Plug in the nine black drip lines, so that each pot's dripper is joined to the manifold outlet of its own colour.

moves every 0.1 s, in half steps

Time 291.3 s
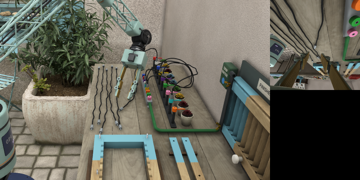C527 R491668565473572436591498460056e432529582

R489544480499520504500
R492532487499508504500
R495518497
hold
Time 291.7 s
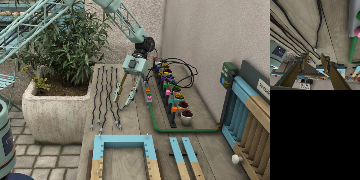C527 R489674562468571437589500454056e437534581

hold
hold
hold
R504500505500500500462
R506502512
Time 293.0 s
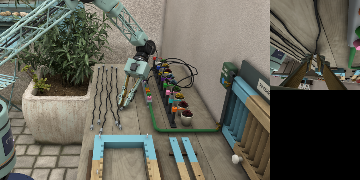C527 R492680567468571437589500454018e440540584

R500508500
R500506500500500500517
R497504500
R495502504
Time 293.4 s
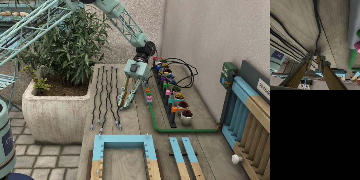C527 R492682567468571437589500454026e441541585

R492502504
R492502501
R490502493
R489502485
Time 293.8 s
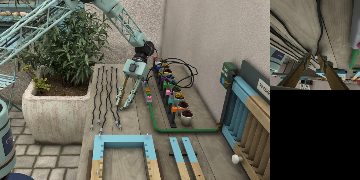C527 R490682567468571437589500454035e440540585

R488502479
R491502479500500500487
R498504482
R508504489
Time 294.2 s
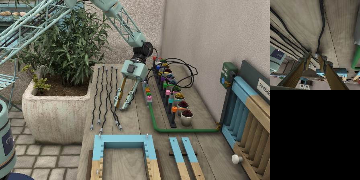C527 R488682563468571437589500454029e439538583

R509504494
R506504499500500500478
hold
R500502500
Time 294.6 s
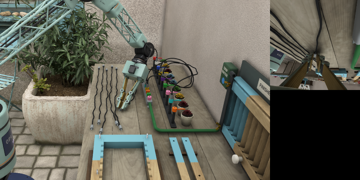C527 R489682562467571437589500454014e440539582

hold
hold
hold
R500486503500500497500
R500464503500502493500
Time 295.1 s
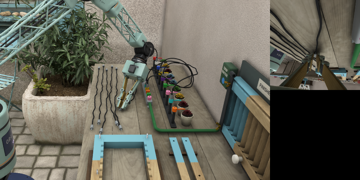C527 R490680562468571437589499454014e440538582

R504436505504508483500
R508416506508514471500
R511398508512522462500
R514386512511528456500
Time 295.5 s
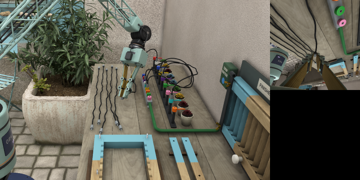C527 R491662564479581445580482443014e428522576

R517378514513532453500
R520378517515532452500
R523374516516534450500
R527370521517538448500
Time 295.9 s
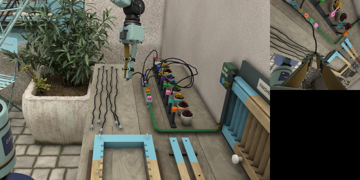C527 R496635568498590457553465423014e406502566

R527368524520540448500
R529368528523538450500
R533368530525538451500
R535370534526538452500
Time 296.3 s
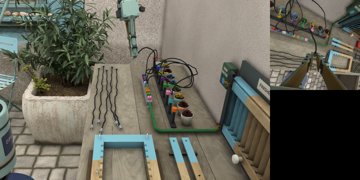C527 R502607574520593470515466407014e385488557

R537374541527538455500
R543378550527536455500
R548394563526530457500
R552412576523524460500
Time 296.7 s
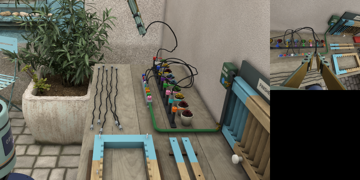C527 R511583585541589479482485403014e373483554

R549452583517520468500
R540494589512514476500
R520546583505510482500
R493582569500508486500
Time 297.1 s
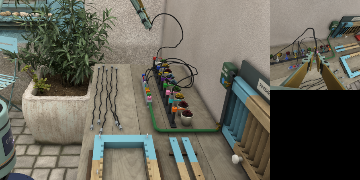C527 R518584602552583479469496405014e375485561

R470610553498508489500
R454624538496506492500
R446630528493504493500
R444628524493502493500
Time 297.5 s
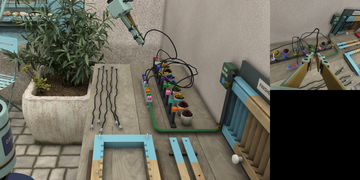C527 R508609610558577473465494407014e376487570

R452628527493500493500
R459628530493496493500
R472630539493492493500
R485630548497490490500
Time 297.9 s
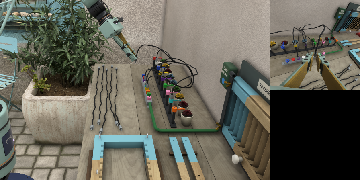C527 R501636617565570471468491406014e381494583

R505626555501488488500
R524622556505486489500
R545606547509488491500
R566584534510494492500
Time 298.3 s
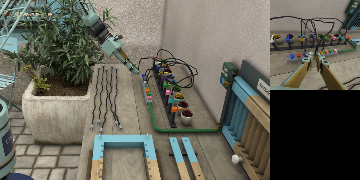C527 R507661628572566477473496404014e394508599

R569552517509498494500
R558526501505502496500
R535504495
R517498497
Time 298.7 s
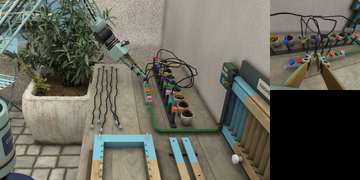C527 R517666629573565478472499404014e403515602

hold
hold
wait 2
R503502500
R504506501
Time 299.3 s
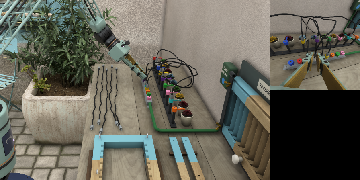C527 R518666629573565478472499404014e404515602

R503510500
R501510498
R500512500
R500514500
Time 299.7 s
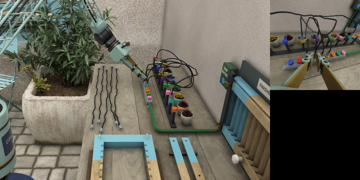C527 R518668628573565478472499404014e405517603

R500518500
R500520500
R500526500
R500526500
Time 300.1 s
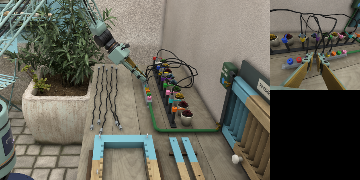C527 R518671629574564478472499404014e406519604

R500526500
hold
hold
R500506500
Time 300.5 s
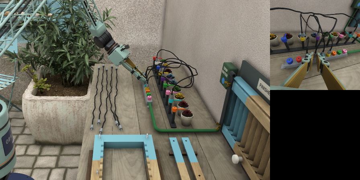C527 R518672629574563478472499404014e407520605

R500498500
R500496500
hold
hold
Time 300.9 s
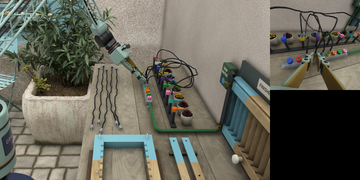C527 R518672628573565479472499404014e407519604

R500498500500500500510
R500498500500500500509
hold
hold
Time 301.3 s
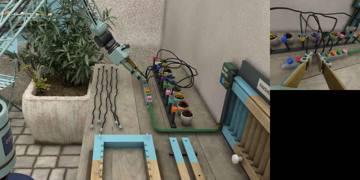C527 R518671628573565479473499404022e406519604

hold
hold
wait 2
R487490505
R469476510500496500500
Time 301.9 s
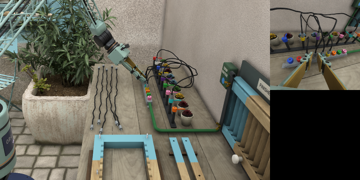C527 R517670629573564479473499404023e406518604

R443454519500494500500
R423438522502492501500
R407424528507500505500
R403420530512512511500
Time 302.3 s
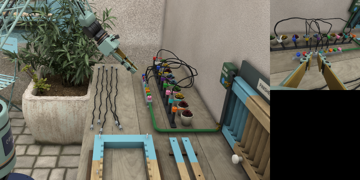C527 R500657634573566483476503403023e392507600

R416442539516520519500
R436468543519526525500
R451488549519528528500
R462498554524526529500
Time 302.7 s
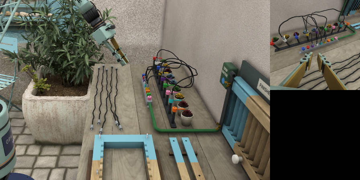C527 R486650643559579481458510410023e381500597

R472510556529526532500
R480516557530526534500
R481514558532524535500
R483512559535524534500
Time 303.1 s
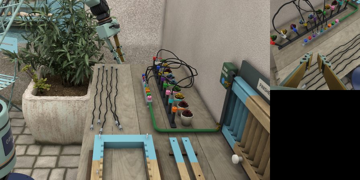C527 R482652655537592490439516423023e385502597

R487512557537524534500
R490510559540522533500
R490506559543520533500
R490500559546520532500
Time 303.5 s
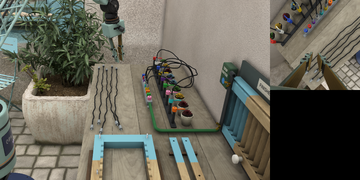C527 R479654667516598511423519439023e392504594

R490496559546520532500
R490492559545520529500
R491492562545520527500
R491492562544522524500
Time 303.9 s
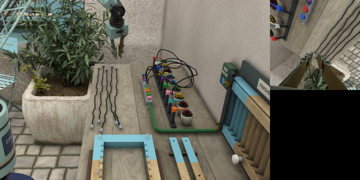C527 R477653680501593538411519458023e398506590

R489494564544522524500
R490506559542522524533
R495530553537524524500
R494550547534526524500
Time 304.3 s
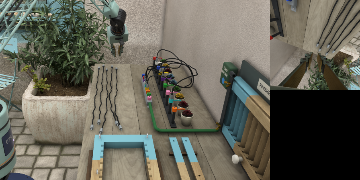C527 R474656692496580560403512478027e405510590

R496570534528528522500
R499582519523528519500
R501576508514520515500
R503558502506510509500
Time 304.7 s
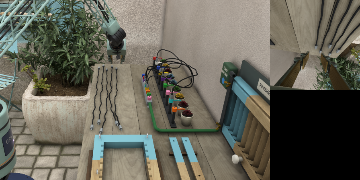C527 R474672696497571571400501495056e414519594

R502530501
R500512500
hold
R500500500
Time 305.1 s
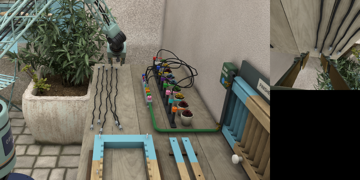C527 R474674696497571571400500495056e417521595

hold
hold
hold
R500502500500496500466
R500504500500494500500
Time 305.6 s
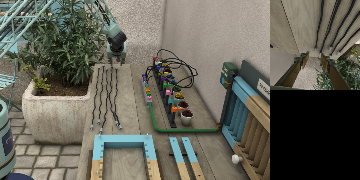C527 R474674696496571571400500494056e417522595

R503508500
R500512500
R500518500
R500522500
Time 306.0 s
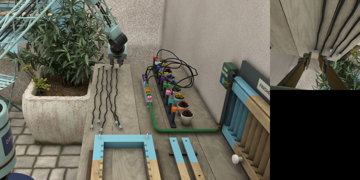C527 R474677696495571571400500493028e419524596

R500520500
R500516500
R500512500
R500512500
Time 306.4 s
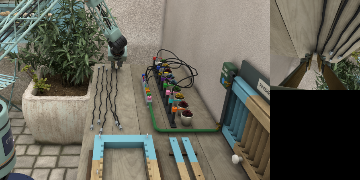C527 R474681696495571571400500493022e420526597

R500512500
R500510500
hold
R500502500500500500490
R500502500500500500490
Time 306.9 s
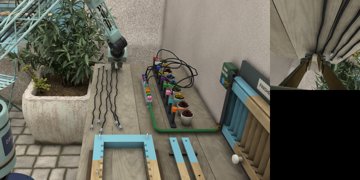C527 R474682696495570571400500493022e421527598

R500502500500500500490
hold
R500502500500500500485
hold
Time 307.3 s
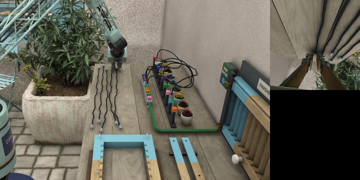C527 R474682696495570571400500493014e421527598

hold
hold
R502486501500500497500
R503468500500496493500
R506452499495486482500
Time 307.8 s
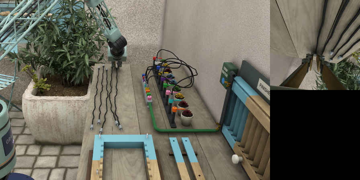C527 R475679696496570571400502492014e420525597

R510450502490474469500
R512450504486462458500
R518452503484456450500
R522450503481454447500
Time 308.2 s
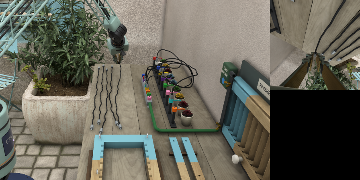C527 R477669696500577564410528466014e412518595

R524450504481454447500
R528450505479454446500
R533450506479454446500
R536448508480454449500
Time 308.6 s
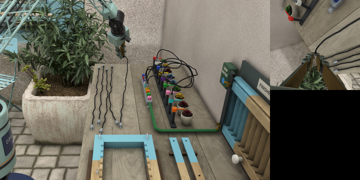C527 R483658697510584554444549434014e404512595

R539446510478454448500
R544448511478454448500
R545444512476456447500
R547442513475456448500
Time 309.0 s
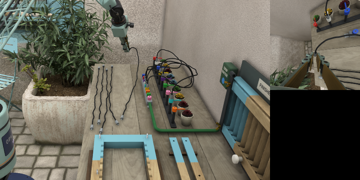C527 R492647699523586546490549414014e398509596

R549440517472456449500
R552440520472456449500
R552440524472458449500
R552442527473462452500
